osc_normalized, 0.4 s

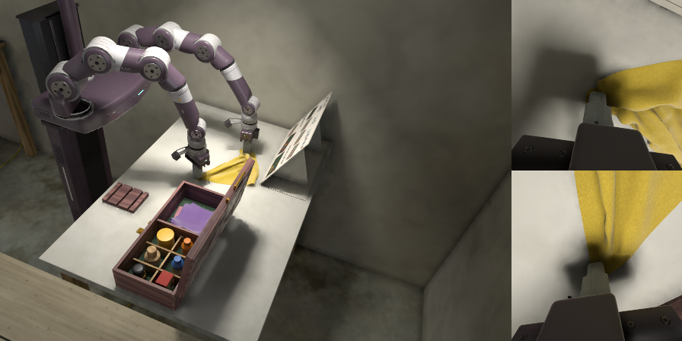R 455 -32 13, 2 0 -100, 90 -43 2, 0. L 568 210 15, 2 0 -100, 17 -99 0, 0. Base. Camera 972 -1059 1060, -20 73 -66, 93 35 11

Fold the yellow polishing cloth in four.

[-0.182, 0.022, 0.000, 0.006, -0.001, -0.177, 0.98, 0.000, 0.000, 0.000, 0.000, 0.000, 0.000, 0.93, 0.000, 0.000, 0.000]
